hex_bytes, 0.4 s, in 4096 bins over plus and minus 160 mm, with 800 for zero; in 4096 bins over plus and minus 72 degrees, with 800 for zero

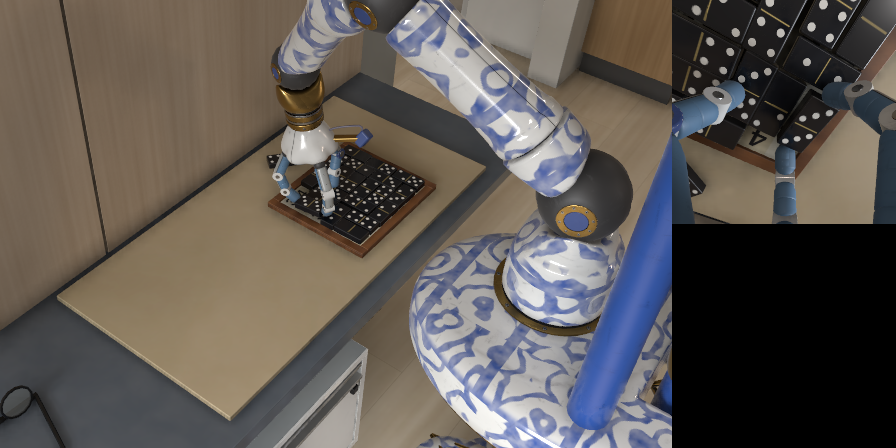R 15 952 1106, 16 99 -2, -60 8 -79, 64, tips 0 -41 147, 34 21 147, -33 20 147. Base. Camera 995, 3 68 74, 100 -5 0

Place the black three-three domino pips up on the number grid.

8008008008008008007EC8008008008367FD8027CB80E802800800800
